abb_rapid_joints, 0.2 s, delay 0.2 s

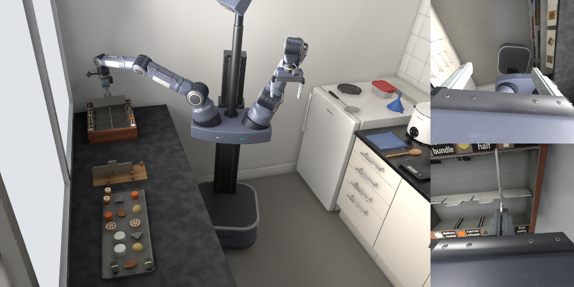R joints 101 47 -28 37 28 84 -46, -138 -771 179, -2 5 -100, -95 -31 0, 2. L joints -19 15 3 60 -21 111 15, 427 208 517, 0 0 -100, 0 -100 0, 110. Torso joints 563. Base. Camera 1940 -110 1248, -83 1 -56, -2 100 5
T_ROB_R: MoveAbsJ [101.4,46.9,-28.3,36.8,27.6,83.6,-45.7], vmax, fine, tool0;
T_ROB_R: g_MoveTo 2.1;
T_ROB_L: MoveAbsJ [-18.5,15.4,3.0,60.3,-20.7,110.7,15.2], vmax, fine, tool0;
T_ROB_L: g_MoveTo 110.0;
Set_torso [563.3];
Set_base [0.0,0.0,0.0];

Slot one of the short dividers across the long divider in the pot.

T_ROB_R: MoveAbsJ [101.2,48.3,-28.0,37.3,27.8,81.8,-45.7], vmax, fine, tool0;
T_ROB_R: g_MoveTo 0.0;
